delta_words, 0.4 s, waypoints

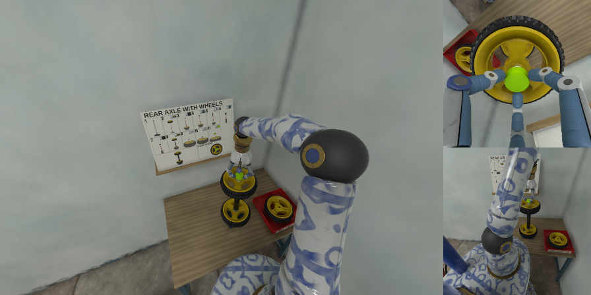R 82 549 486, 0 100 -1, -75 1 66, 39, tips 0 -28 145, 24 13 146, -23 14 145. Base. Camera 1573, 0 63 78, 100 0 0

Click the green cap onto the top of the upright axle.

R up 12 open 53t500472502i524514501m475514501 B500500500
